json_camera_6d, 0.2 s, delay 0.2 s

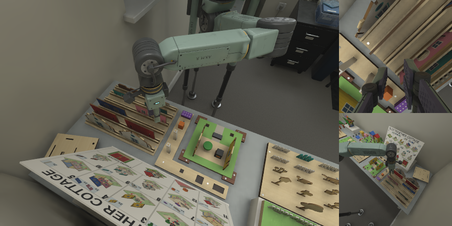R -50 6 599, 0 56 83, -34 -78 52, 24. Base. Camera 621, -1 -55 -83
{"arm": {"position": [-0.050, 0.006, 0.599], "rotation": [-0.940, 0.285, -0.186, -0.340, -0.780, 0.525], "gripper": 0.024}, "base": [0.000, 0.000, 0.000]}

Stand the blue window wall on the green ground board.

{"arm": {"position": [-0.140, -0.025, 0.626], "rotation": [-0.999, 0.035, -0.029, -0.045, -0.830, 0.556], "gripper": 0.024}, "base": [0.000, 0.000, 0.000]}
